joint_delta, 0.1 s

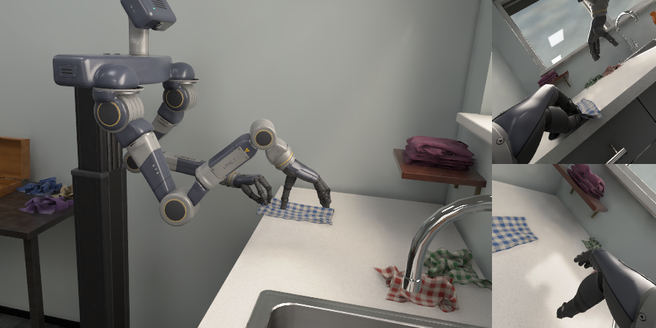R joints 0 40 -7 92 16 -90 -11, 580 -106 1038, 7 4 -100, 91 42 8, 96, tips 15 -10 123, 21 104 125, 4 104 126, -12 104 121, -28 103 103. L joints -1 -31 5 113 95 -22 -94, 422 141 937, 68 -24 -69, -66 21 -72, 0, tips 15 -43 124, 23 -53 126, 3 -55 124, -12 -47 119, -28 -49 110. Torso joints 646. Base. Camera 690 -1249 1442, -23 94 -25, 97 25 5

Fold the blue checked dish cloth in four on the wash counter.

Rt500500500i500499501m499500500r500500500l500500500 L469521517549242497785500t506463478i495526487m502508495r500500500l501499500 B500500500
